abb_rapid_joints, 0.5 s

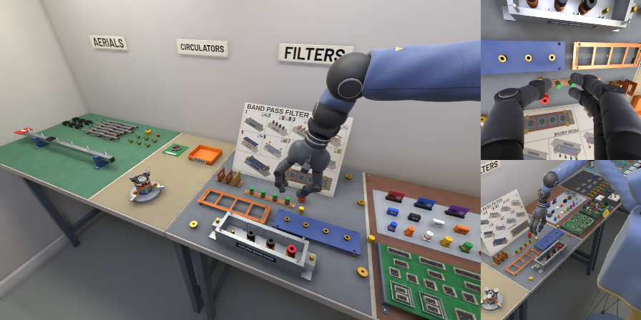R joints 113 27 -103 116 -67 15 99, 663 31 124, 3 20 -98, 13 97 20, 31, tips 0 -27 177, 15 26 178, -15 26 178. Torso joints 595. Camera 140 24 576, 78 27 -57, 32 -95 0
MoveAbsJ [112.9,26.6,-103.1,115.6,-66.7,15.5,99.3], vmax, fine, tool0;
g_MoveTo 31.0;
Set_thumb [0.0,-27.5,177.0];
Set_index [15.2,26.0,178.1];
Set_middle [-15.2,26.0,178.3];
Set_torso [594.8];

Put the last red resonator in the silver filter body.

MoveAbsJ [110.5,28.9,-107.1,107.2,-65.3,15.1,89.0], vmax, fine, tool0;
g_MoveTo 30.9;
Set_thumb [0.0,-27.1,177.0];
Set_index [15.2,26.3,178.2];
Set_middle [-15.2,25.6,178.2];
